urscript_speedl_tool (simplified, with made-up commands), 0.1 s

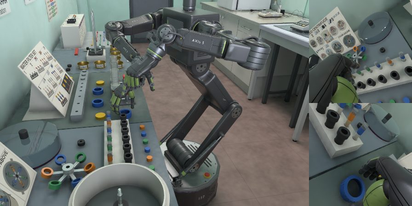R -137 592 1050, 0 100 0, -77 -1 -64, 70, tips 15 4 125, 21 89 125, 4 89 125, -12 90 121, -27 88 109. L -59 395 834, 0 100 0, 91 0 42, 70, tips 15 12 123, 16 -102 125, 6 -44 74, -10 -40 66, -22 -39 59. Base. Camera 1409, 0 47 88, 100 -1 0

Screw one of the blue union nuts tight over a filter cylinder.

right: speedl(in_tool([0.006, 0.001, 0.017, 0.00, 0.00, 0.00]), a=5)
right: rq_move(70)
right: set_thumb([0.000, 0.000, 0.000])
right: set_index([0.000, 0.000, 0.000])
right: set_middle([0.000, 0.000, 0.000])
right: set_ring([0.000, 0.000, 0.000])
right: set_little([0.000, 0.000, 0.000])
left: speedl(in_tool([0.000, 0.000, 0.000, 0.00, 0.00, 0.00]), a=5)
left: rq_move(69)
left: set_thumb([0.000, 0.000, 0.000])
left: set_index([0.000, 0.000, 0.000])
left: set_middle([0.000, 0.000, 0.000])
left: set_ring([0.000, 0.000, 0.000])
left: set_little([0.000, 0.000, 0.000])
set_base([0.000, 0.000, 0.00])
